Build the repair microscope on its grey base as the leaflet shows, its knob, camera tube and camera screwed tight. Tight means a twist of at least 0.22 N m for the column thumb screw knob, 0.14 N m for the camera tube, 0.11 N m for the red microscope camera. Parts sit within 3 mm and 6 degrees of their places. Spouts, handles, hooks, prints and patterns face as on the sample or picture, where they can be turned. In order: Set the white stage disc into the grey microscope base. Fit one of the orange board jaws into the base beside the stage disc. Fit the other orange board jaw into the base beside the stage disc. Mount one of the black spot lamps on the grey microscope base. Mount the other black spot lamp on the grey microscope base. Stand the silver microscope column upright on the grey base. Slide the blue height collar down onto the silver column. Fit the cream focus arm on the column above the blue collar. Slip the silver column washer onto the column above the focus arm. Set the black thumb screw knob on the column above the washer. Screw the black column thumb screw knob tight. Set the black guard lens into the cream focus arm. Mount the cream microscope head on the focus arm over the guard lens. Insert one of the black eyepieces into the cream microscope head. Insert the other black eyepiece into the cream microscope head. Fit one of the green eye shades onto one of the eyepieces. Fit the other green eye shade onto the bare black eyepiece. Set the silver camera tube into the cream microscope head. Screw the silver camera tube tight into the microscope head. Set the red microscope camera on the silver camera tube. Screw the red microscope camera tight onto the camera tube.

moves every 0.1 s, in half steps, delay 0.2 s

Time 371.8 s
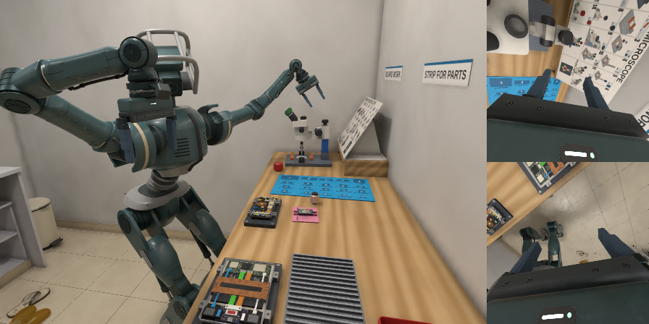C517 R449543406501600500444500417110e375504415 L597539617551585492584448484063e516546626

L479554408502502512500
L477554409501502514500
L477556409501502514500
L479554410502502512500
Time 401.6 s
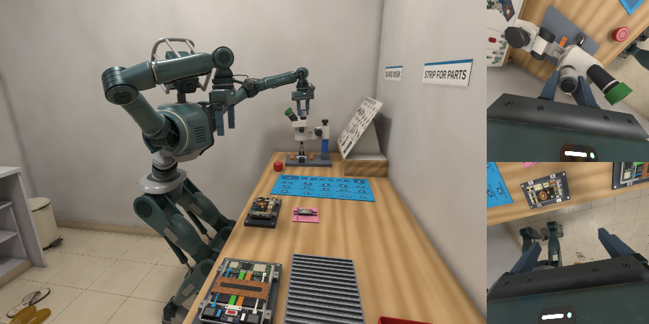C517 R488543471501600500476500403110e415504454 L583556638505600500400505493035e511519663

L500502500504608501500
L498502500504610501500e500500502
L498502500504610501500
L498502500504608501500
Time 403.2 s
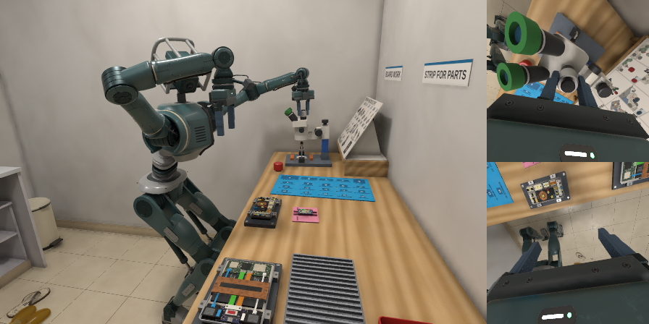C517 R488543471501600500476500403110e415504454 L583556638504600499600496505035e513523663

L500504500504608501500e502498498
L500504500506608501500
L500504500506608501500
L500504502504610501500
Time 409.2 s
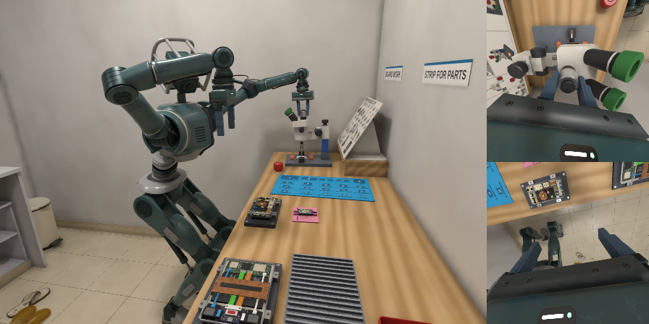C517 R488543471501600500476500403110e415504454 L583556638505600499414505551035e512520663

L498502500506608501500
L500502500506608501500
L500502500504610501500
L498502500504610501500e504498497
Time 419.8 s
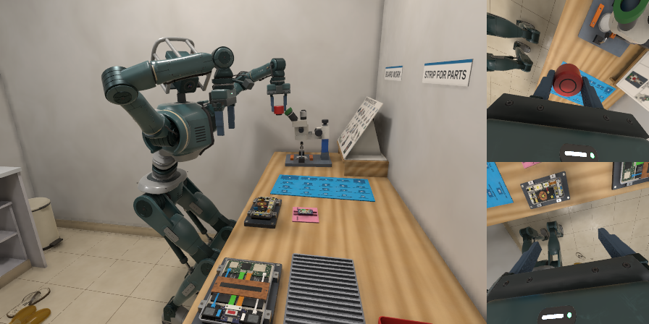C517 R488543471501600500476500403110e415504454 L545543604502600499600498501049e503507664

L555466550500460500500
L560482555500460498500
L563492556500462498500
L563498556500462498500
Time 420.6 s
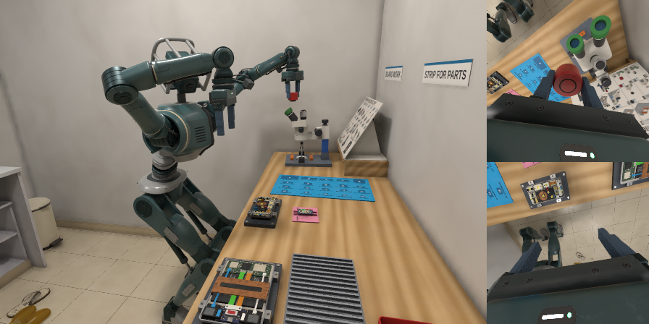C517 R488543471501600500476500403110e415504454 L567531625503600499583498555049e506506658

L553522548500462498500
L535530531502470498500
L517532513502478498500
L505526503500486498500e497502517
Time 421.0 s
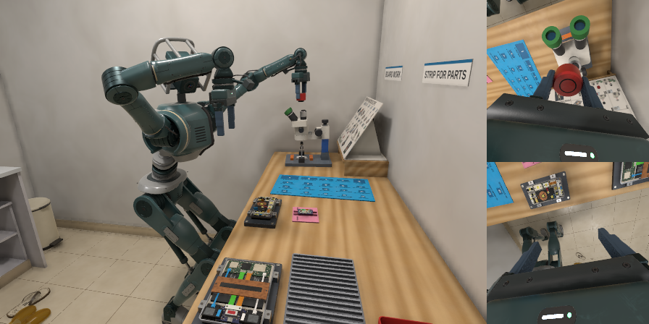C517 R488543471501600500476500403110e415504454 L580533636503600499565499576049e511509651

L502514502e496498509
L500506500500496500500
hold
L500500500
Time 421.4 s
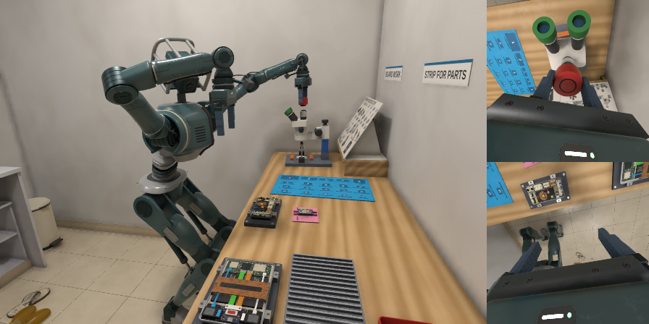C517 R488543471501600500476500403110e415504454 L582539638504600500555498583049e511511653

hold
hold
hold
hold
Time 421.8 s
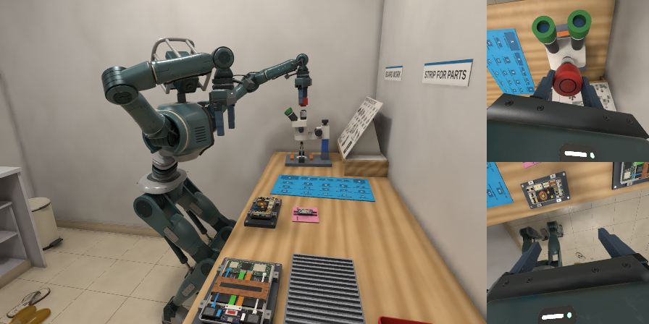C517 R488543471501600500476500403110e415504454 L582539638504600500554498584049e511511653

L500512500498504500500
L498522500498506500500
L498522502500506500500
L500512500
L500508500
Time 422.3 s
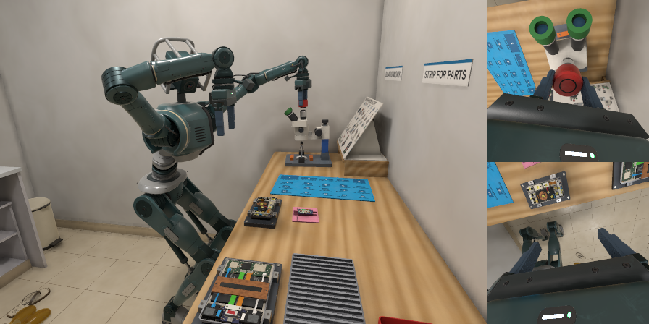C517 R488543471500600500476500403110e415504454 L582542638504600499557498582049e511512655

L500510500
L500510502
L500508500
hold
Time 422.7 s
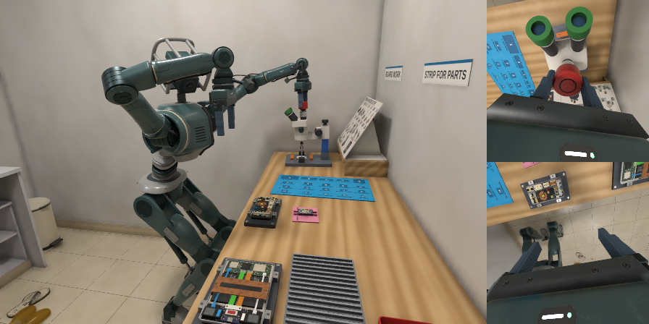C517 R488543471501600500476500403110e415504454 L582544638504600500557498582049e511512657

hold
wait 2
L500504500500506500500
L500504500502540502500
L500504500502578502500
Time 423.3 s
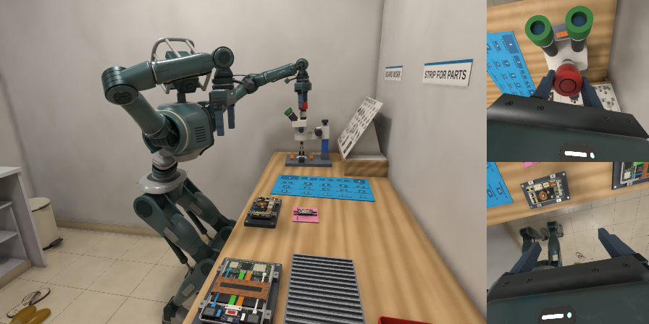C517 R488543471501600500476500403110e415504454 L582545638504600500558498582049e511513657

L500504500502598502500
L500504500504602501500
L500504500504602501500
L500504500504602501500
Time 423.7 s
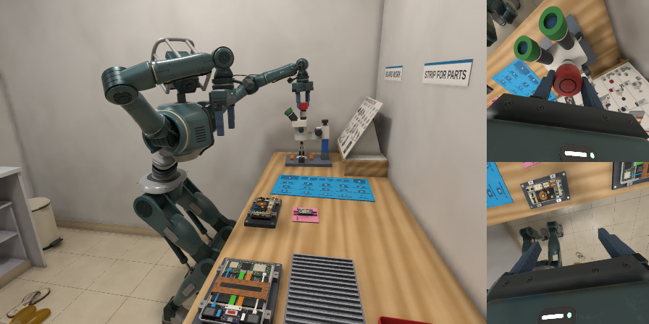C517 R488543471501600500476500403110e415504454 L582545638504600500592496540049e511514657

L500504500504602501500e502502500
L500504500504604501500
L500504500504604501500
L500504500505602503500
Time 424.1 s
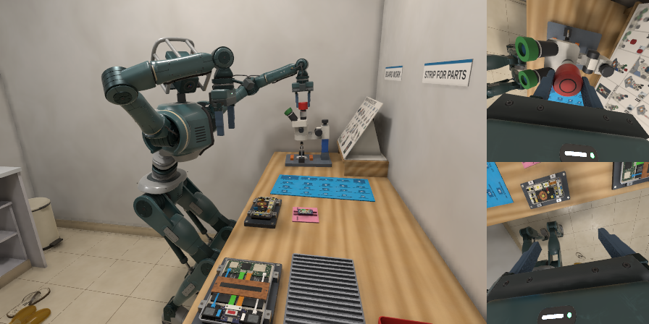C517 R488543471501600500476500403110e415504454 L582545638505600500595496469049e512515658

L498504500505602503500
L498504500506602501500
L498504500506602501500e500500502
L500504502505596503500
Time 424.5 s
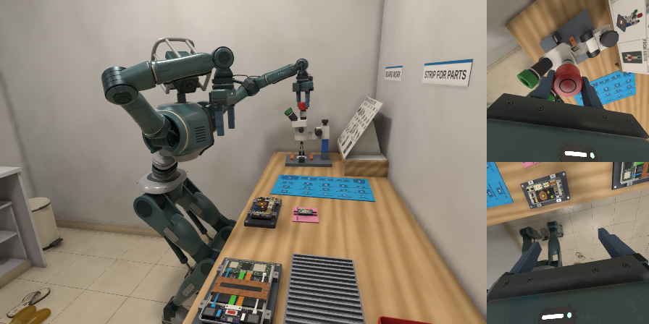C517 R488543471501600500476500403110e415504454 L582545638505600499549497413049e512516658

L500504502505562503500
hold
L498504502502504502500
hold
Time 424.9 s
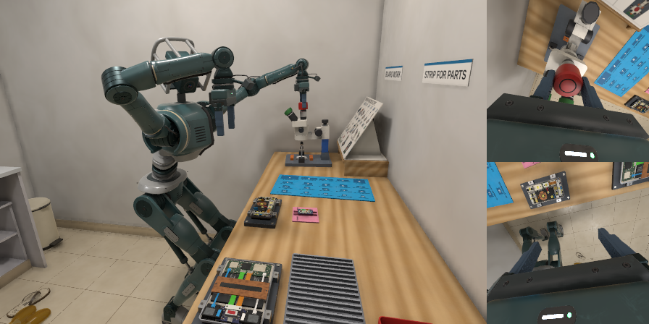C517 R488543471501600500476500403110e415504454 L582545638504600499497499400049e513517658

L498504500502500502510
L500504500502500502509
hold
hold
L498500500500492500500
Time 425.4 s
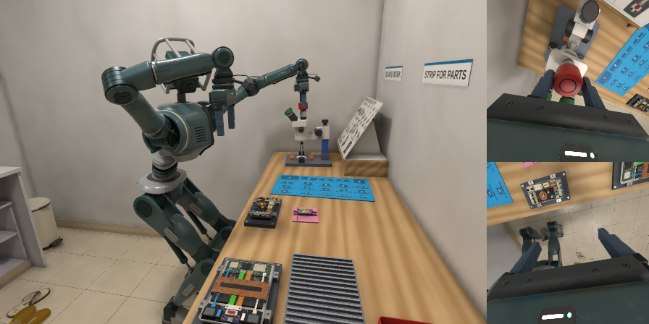C517 R488543471501600500476500403110e415504454 L582545638504600500496500400058e513517659

L498500500500456500500
L500500502498416500500
L502498500496396499500
L500498500496392499500
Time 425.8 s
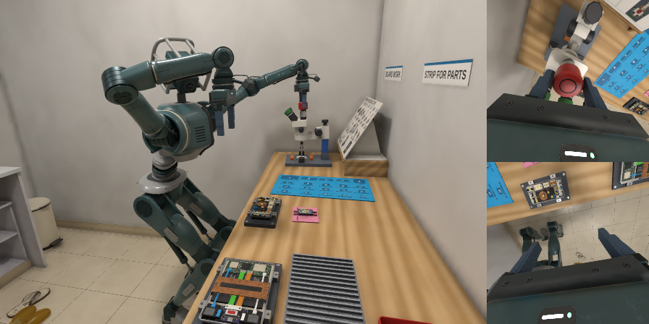C517 R488543471501600500476500403110e415504454 L582545638504600500509500400058e513517658

L500498500496390499500e495490497
L500500500496390501500
L500498498496390501500
L500500498496392501500
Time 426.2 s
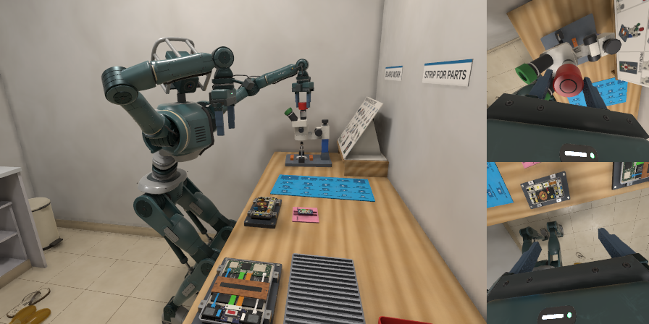C517 R488543471501600500476500403110e415504454 L582545638504600500576497435058e512516658

L500500500496392499500
L500500500498390498500
L500498500498390498500e495488497
L500498498496390499500
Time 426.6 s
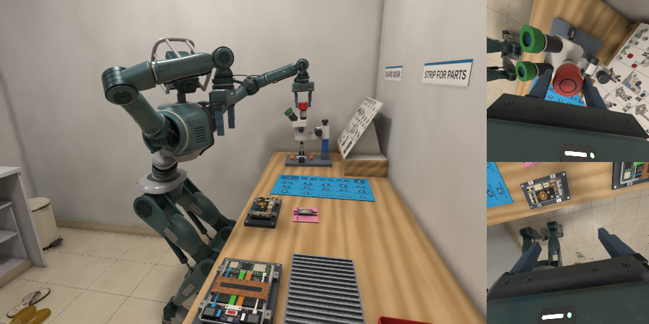C517 R488543471501600500476500403110e415504454 L582545638504600499600496508058e512515657

L500498500496390499500
L500500502496392501500
L500500500496392501500
L500500500496390499500
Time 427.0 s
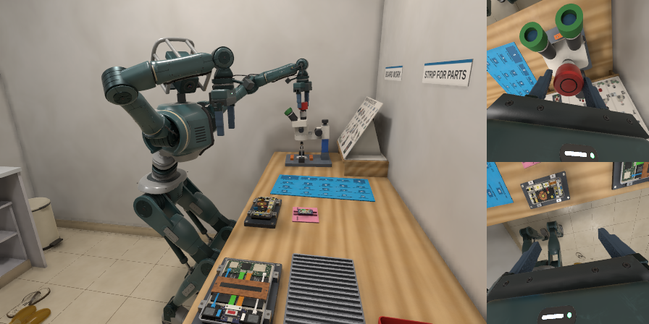C517 R488543471501600500476500403110e415504454 L582545638504600500564498577058e511513657

L500500500496390499500e494488499
L500500500496390499500
L500500500496392501500
L500500500496392501500
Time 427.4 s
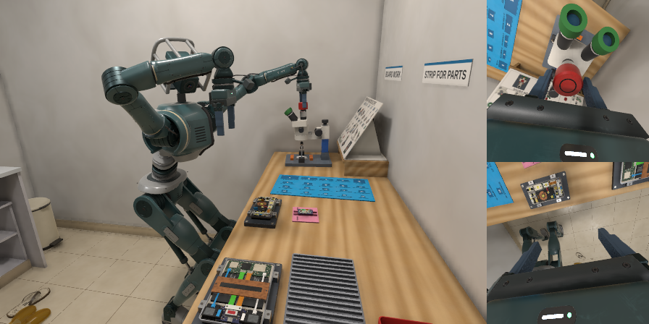C517 R488543471501600500476500403110e415504454 L582545638504600499490501599058e510512657

L502500500496390501500
L500500498496390499500
L500500500498390498500
L500500502496392501500e502506502
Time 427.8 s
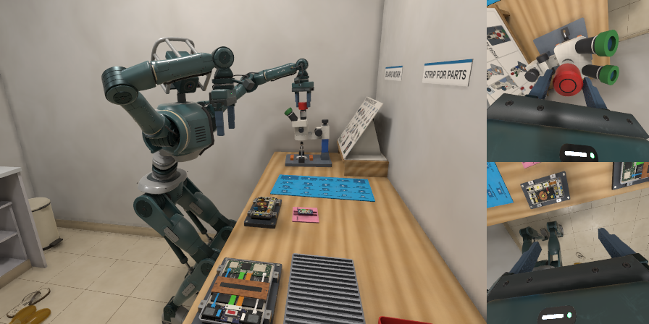C517 R488543471501600500476500403110e415504454 L582545638504600499422504563058e510510656

L500498500496392501500
L500500502496390501500
L500500500496390499500
L500500500496398499500
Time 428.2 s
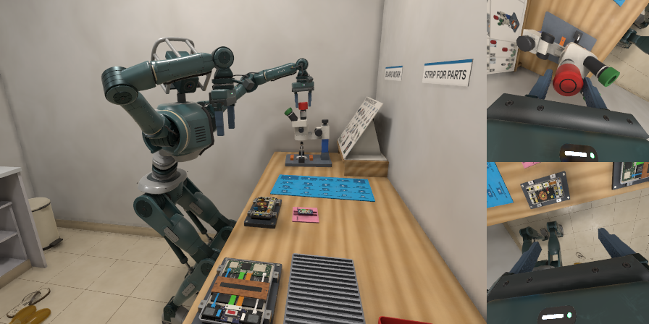C517 R488543471501600500476500403110e415504454 L582545638504600500401504489058e510510656

L500500500498436500500
L500500500500474500500
hold
L498500500500500500460
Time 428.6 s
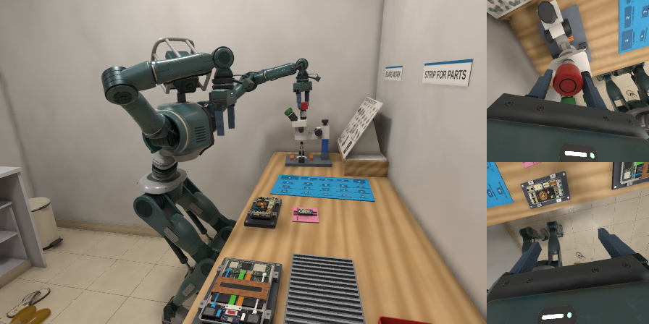C517 R488543471501600500476500403110e415504454 L582545638505600500429503429058e510509655

L500500500500502500460
L500500500500502500460
L500500500500500500490
L500500500500506500490
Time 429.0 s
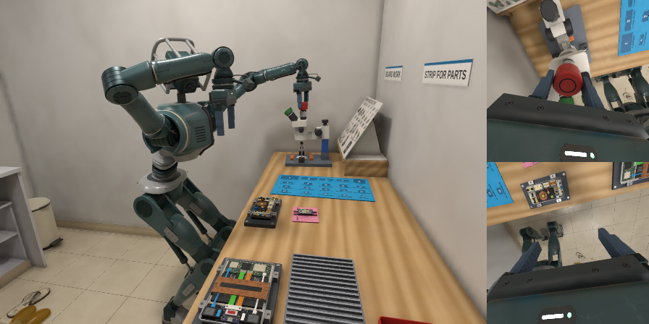C517 R488543471501600500476500403110e415504454 L582545638505600501431504428050e509509655

L500500500500544500490
L500500500502586502500
L500500500504606501500
L500502498504608501500
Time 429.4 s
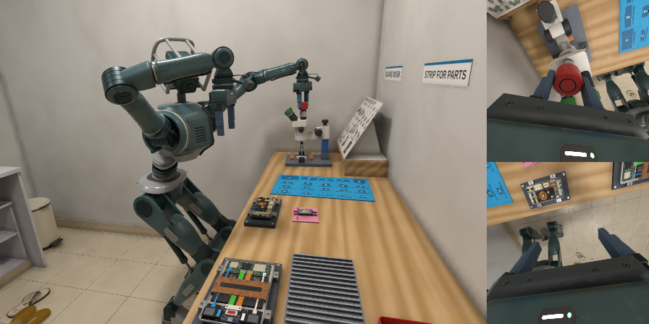C517 R488543471501600500476500403110e415504454 L582545638505600500422504437049e510510656

L500502498504610501500
L500502500504610501500
L500502500504610501500
L500502500504610501500
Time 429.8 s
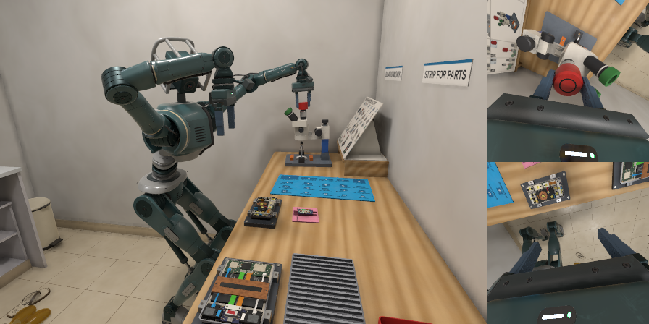C517 R488543471501600500476500403110e415504454 L582545638505600500401505510049e510512657

L500502500504610501500
L500502500504610501500
L500502500504610501500
L500502500504610501500e501500496
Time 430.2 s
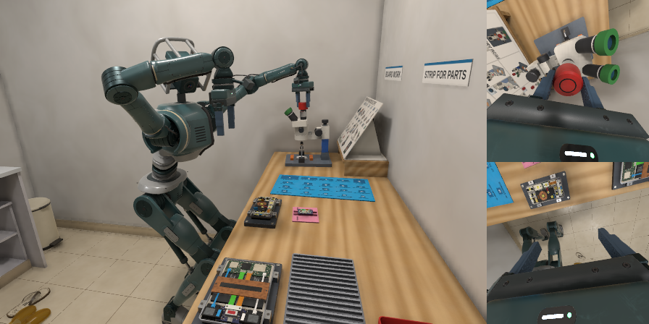C517 R488543471501600500476500403110e415504454 L582545638505600499438504578049e511514658

L500502500506610501500
L500502500506610501500
L500502500506610501500
L500502500506610501500
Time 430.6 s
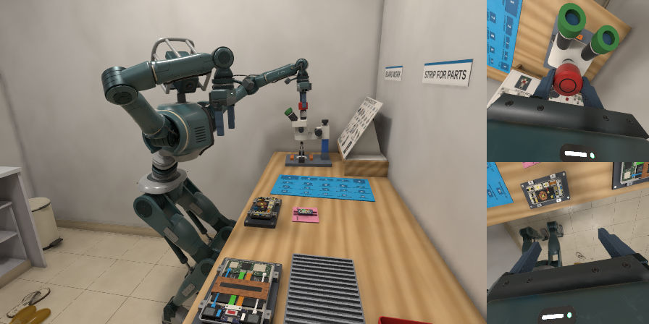C517 R488543471501600500476500403110e415504454 L582545638505600499512501599049e511514658

L500502500504610501500
L500502500504610501500
L500502500504610501500
L500502500504610501500
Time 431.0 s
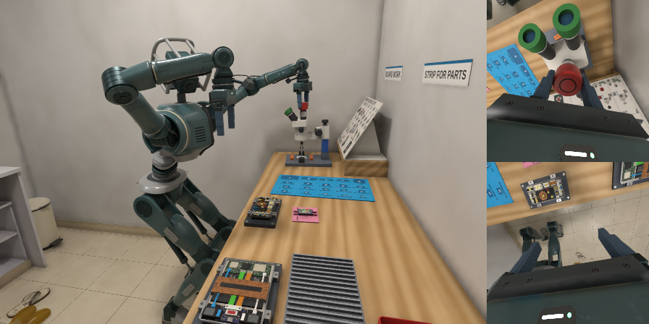C517 R488543471501600500476500403110e415504454 L582545638504600499580498560049e512516658

L500502500504610501500
L500502500504610499500e498498502
L500502500504610499500
L500502500504610501500
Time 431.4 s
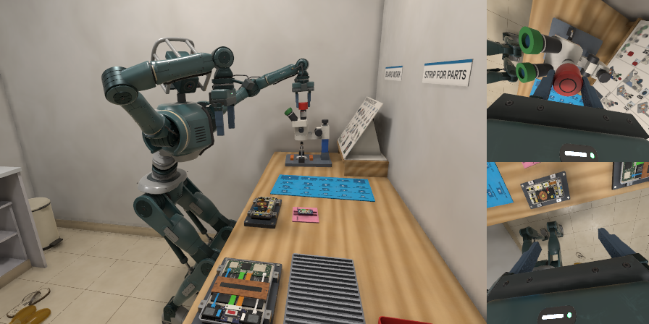C517 R488543471501600500476500403110e415504454 L582545638504600500599496485049e513517658

L500502500504610501500
L500502500504610501500
L500502500504610501500
L500502500504602501500
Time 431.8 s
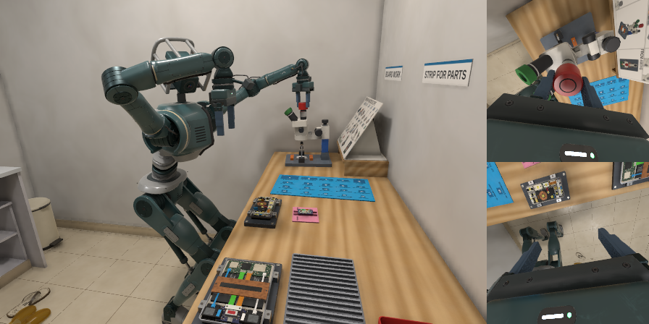C517 R488543471501600500476500403110e415504454 L582545638504600500558497419049e513518658

L500502500504566499500
hold
hold
hold
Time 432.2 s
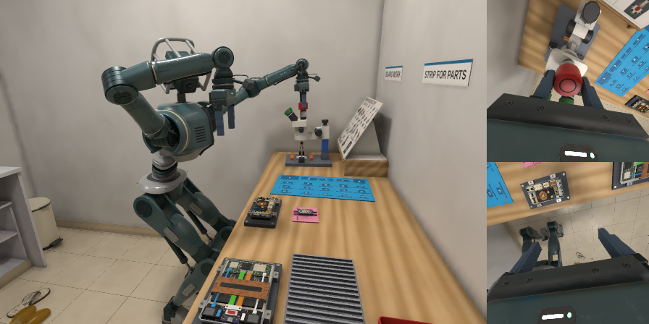C517 R488543471501600500476500403110e415504454 L582545638504600500495500400049e514519659

L500502500500500502510
L500502500500500502509
hold
hold
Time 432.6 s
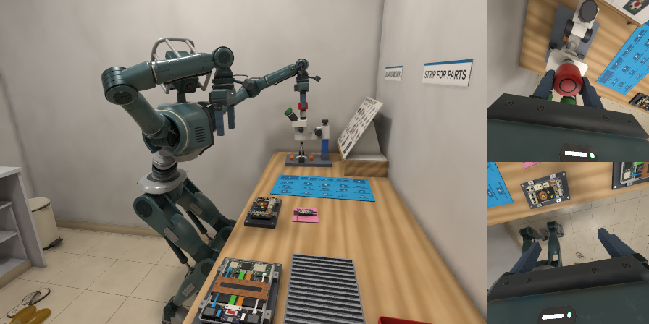C517 R488543471501600500476500403110e415504454 L582545638504600500493500400054e514519658

L500498500500476498500
L500500500500434498500
L500500502498402500500e497490496
L502498500496392501500
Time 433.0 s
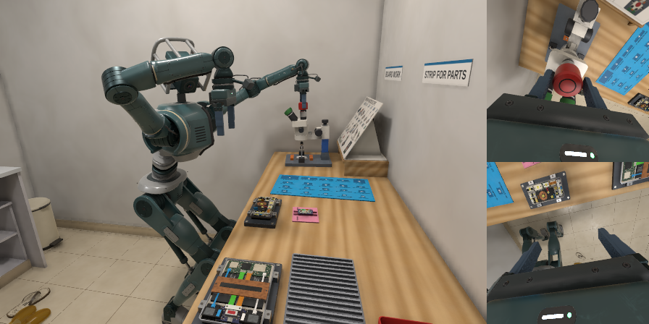C517 R488543471501600500476500403110e415504454 L582545638504600500499500400058e514519658

L500498500496392499500
L500500500496392499500
L500500500496390499500
L500498498496390499500
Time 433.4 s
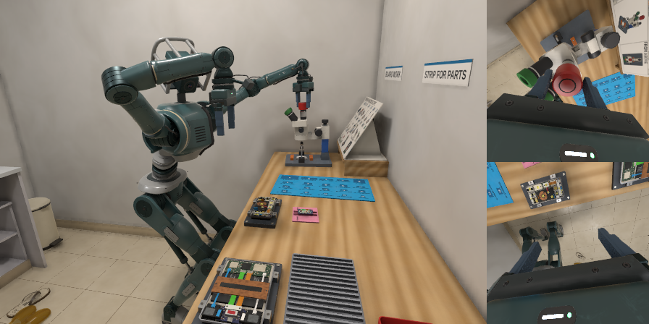C517 R488543471501600500476500403110e415504454 L582545638504600500567498425058e513517658

L500498500496390501500
L500500502496390501500
L500502500496392501500e497490496
L500500500496392499500
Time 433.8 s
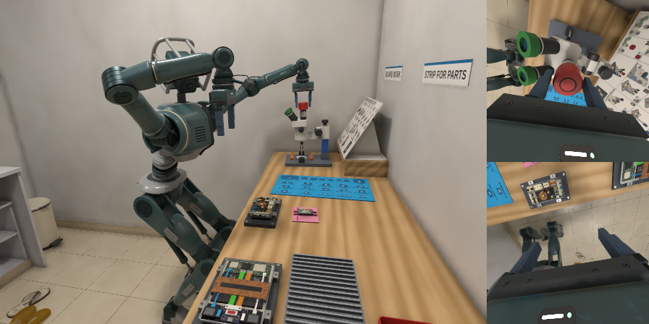C517 R488543471501600500476500403110e415504454 L582545638504600500600496496058e513517658

L500498500498390498500
L500500500498390498500
L500502498496392501500
L500500500496392501500
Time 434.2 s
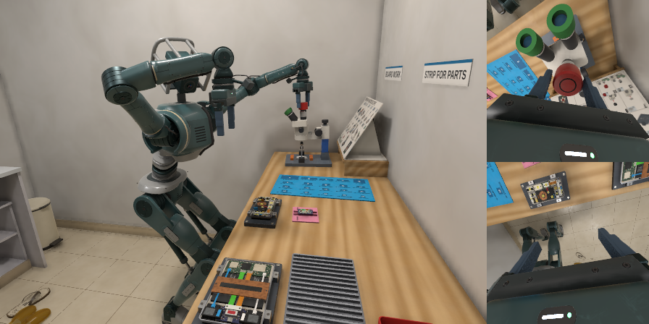C517 R488543471501600500476500403110e415504454 L582545638504600499573497568058e512515658

L500500500496390501500
L500500500496390499500
L500500500496390499500e494488499
L500500500496392499500
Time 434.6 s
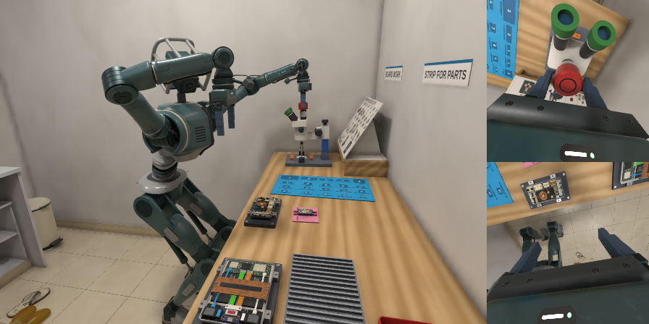C517 R488543471501600500476500403110e415504454 L582545638504600499503500600058e512515657

L500498500496392501500
L500500500496390501500
L500500500498390500500
L500500500498392500500
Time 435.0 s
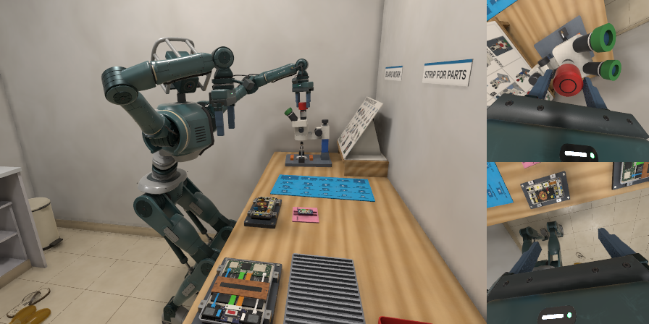C517 R488543471501600500476500403110e415504454 L582545638504600499431504573058e511513657

L500500500496392499500
L500500500496390499500
L500500500496390501500e494490493
L500500500496390501500
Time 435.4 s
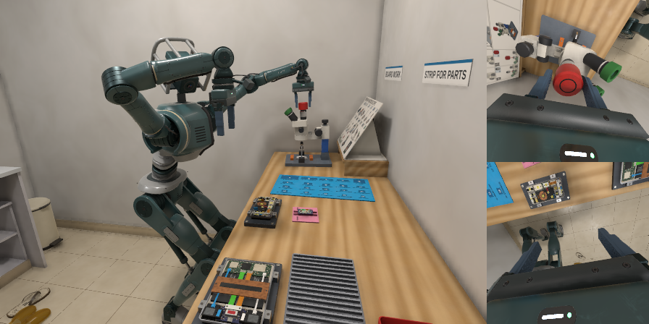C517 R488543471501600500476500403110e415504454 L582545638505600500400505502058e511512657

L500500500498414498500
L500500500498458500500
L500500502500488500500
L500500500
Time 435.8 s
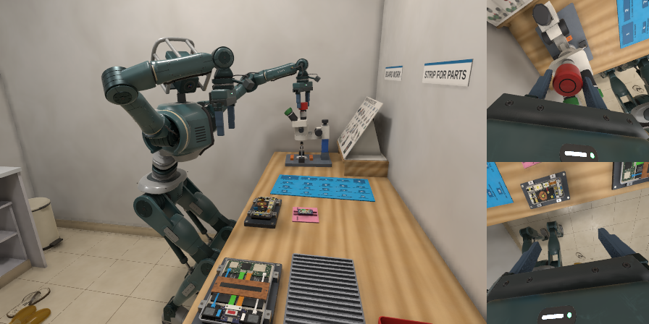C517 R488543471501600500476500403110e415504454 L582545638505600500425504434058e510510656

L500500500500500500460
L500500500500502500460
L500500500500502500460
L500500500500500500460
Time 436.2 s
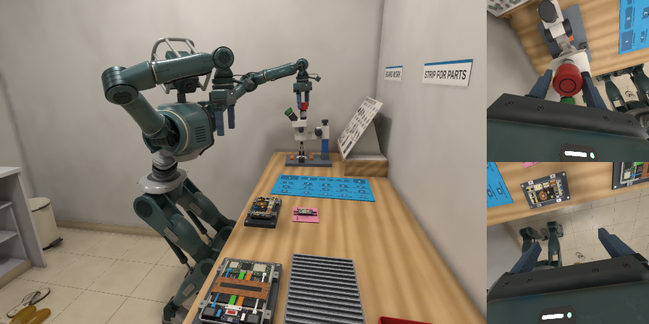C517 R488543471501600500476500403110e415504454 L582545638505600500429504430058e510510656

L500500500500500500490
L500500500500500500490
L500500500500524500490
L500500500502566500500
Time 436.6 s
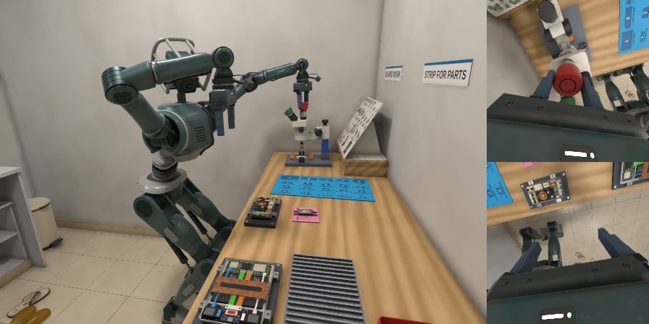C517 R488543471501600500476500403110e415504454 L582545638504600500428503430050e510510656

L500502500504598501500
L500502500504608501500
L500502500504608501500
L500502500504608501500
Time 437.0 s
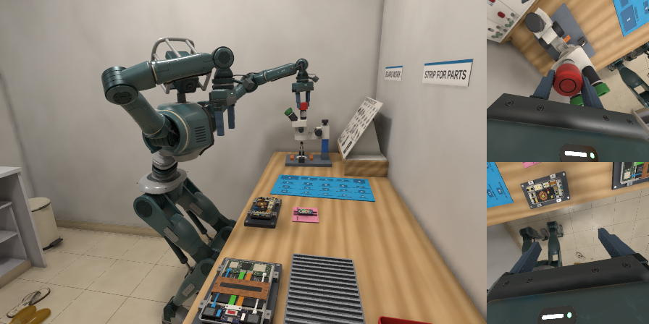C517 R488543471501600500476500403110e415504454 L582545638505600500407504465049e510511656

L500502500504610501500
L500502500504610501500e502502500
L500502500504610501500
L500502500504610501500
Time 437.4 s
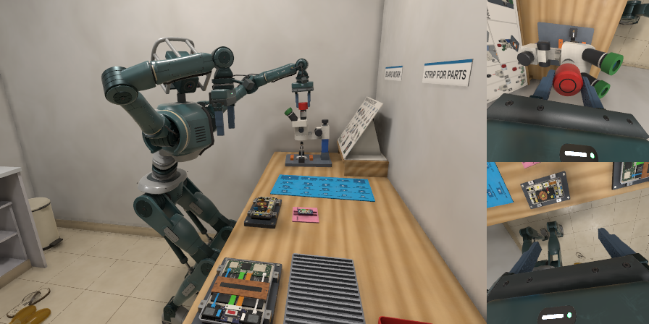C517 R488543471501600500476500403110e415504454 L582545638505600500409505541049e511513658

L500502500504608501500
L500502500504608501500
L500502500506610501500
L500502500506610501500
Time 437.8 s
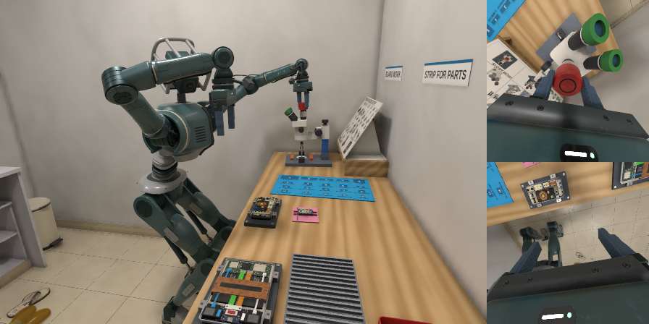C517 R488543471501600500476500403110e415504454 L582545638505600499466503594049e511514658

L500502500506610501500
L500502500506610501500e501500496
L500502500504608501500
L500502500506608501500
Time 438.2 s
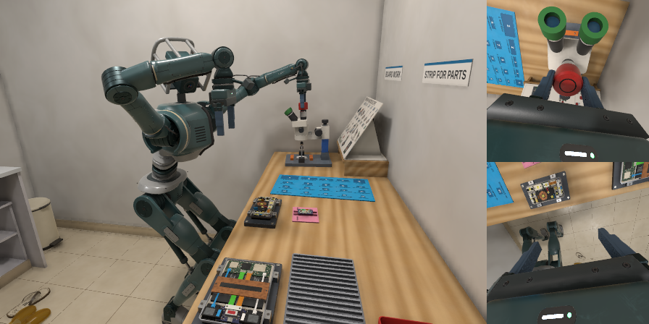C517 R488543471501600500476500403110e415504454 L582545638505600499543499590049e512516658

L500502500506610501500
L500502500504610501500
L500502500504610501500
L500502500504610501500
